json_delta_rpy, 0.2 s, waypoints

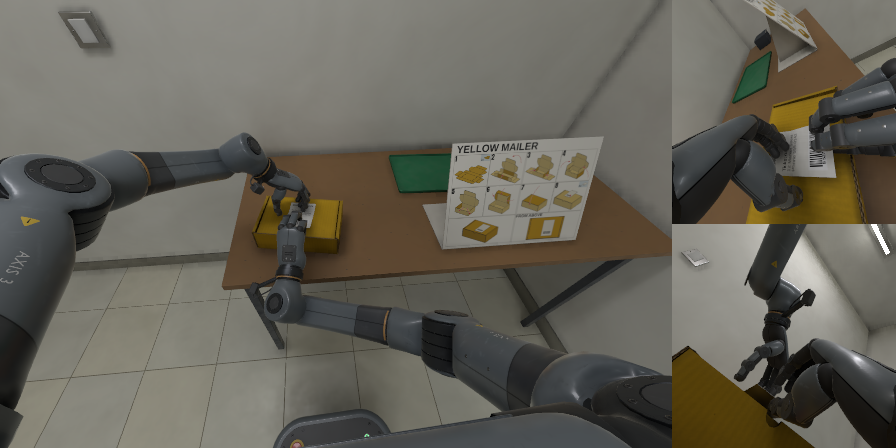R 598 46 855, 91 -23 -34, 34 -3 94, 19, tips 18 26 124, 25 62 125, 6 61 125, -13 42 60. L 671 59 843, -4 10 -99, -35 93 11, 52, tips 17 -12 124, 27 -81 125, 6 -81 124, -16 -81 121. Base. Head -7 49. Camera 125 -9 1378, 66 -8 -75, -12 -99 0

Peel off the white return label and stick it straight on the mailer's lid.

{"right": {"position": {"x": -9.6, "y": 3.3, "z": -0.2}, "rotation": {"roll": 0.1, "pitch": 0.3, "yaw": 0.1}, "grip": 0.22, "thumb": {"thumb_x": -1.8, "thumb_y": -0.9, "thumb_z": -0.8}, "index": {"index_x": 0.3, "index_y": 1.4, "index_z": 0.1}, "middle": {"middle_x": 0.0, "middle_y": 1.5, "middle_z": 0.1}, "ring": {"ring_x": 0.0, "ring_y": -1.0, "ring_z": 5.0}}, "left": {"position": {"x": -1.9, "y": 1.4, "z": -12.1}, "rotation": {"roll": 1.2, "pitch": 0.9, "yaw": 0.0}, "grip": 0.62, "thumb": {"thumb_x": 0.1, "thumb_y": 0.1, "thumb_z": 0.0}, "index": {"index_x": 0.7, "index_y": -8.1, "index_z": 0.1}, "middle": {"middle_x": 0.0, "middle_y": -5.9, "middle_z": 1.6}, "ring": {"ring_x": 0.1, "ring_y": -0.2, "ring_z": 0.0}}, "base": {"forward": -0.1, "left": 0.0, "turn_left": 0.0}}
